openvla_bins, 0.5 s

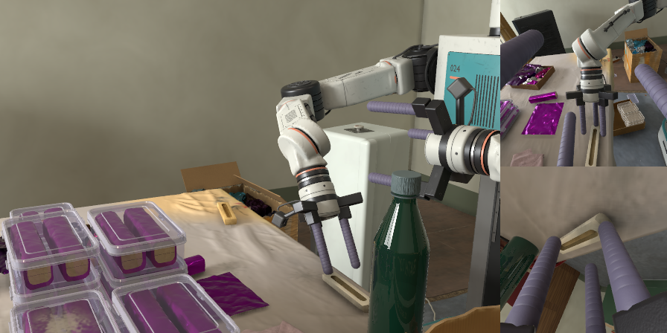R 160 185 1022, 22 94 -26, -34 33 88, 52. L 224 -44 899, -59 -14 79, 80 -18 57, 116. Camera 1220, 0 -97 -26

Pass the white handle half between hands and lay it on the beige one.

129 143 129 128 129 128 114 128 128 128 128 128 128 255
